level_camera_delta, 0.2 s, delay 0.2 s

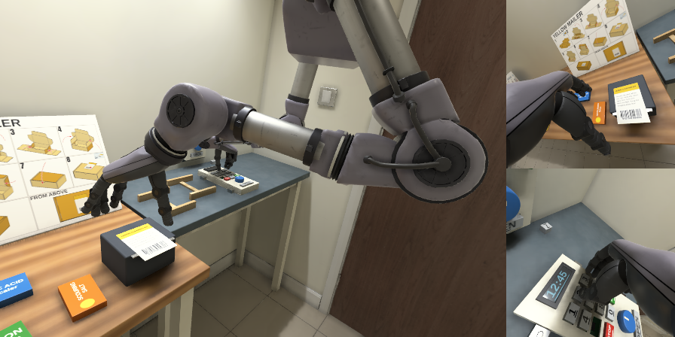R -80 393 1121, 3 100 4, 61 -5 79, 30, tips 16 24 125, 23 70 125, 5 69 126, -11 40 66, -27 38 59. L -174 255 428, 0 100 0, 97 0 -24, 96, tips 15 12 123, 26 -105 124, 5 -106 125, -16 -106 122, -40 -102 103. Base. Camera 443, 4 32 94, 99 -13 0

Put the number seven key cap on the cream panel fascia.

R494486510499466494504t499498500i500502500m500503500r500500500l500500500 L500500500 B500500500
